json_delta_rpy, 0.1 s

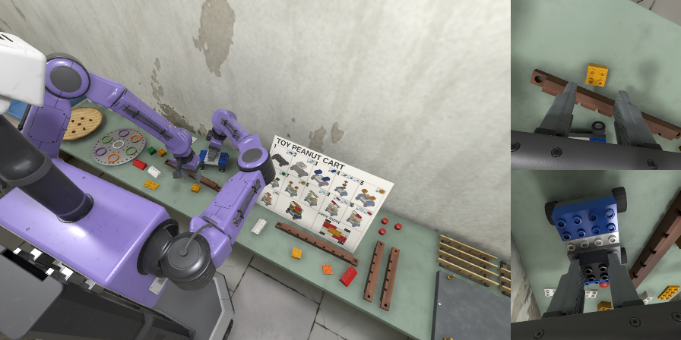R 562 40 81, -9 34 -94, -96 -27 0, 31. L 402 41 95, 1 0 -100, -14 99 0, 46. Base. Camera -17 -437 896, 55 26 -79, 42 -91 0

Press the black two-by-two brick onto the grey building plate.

{"right": {"grip": 0.22}}
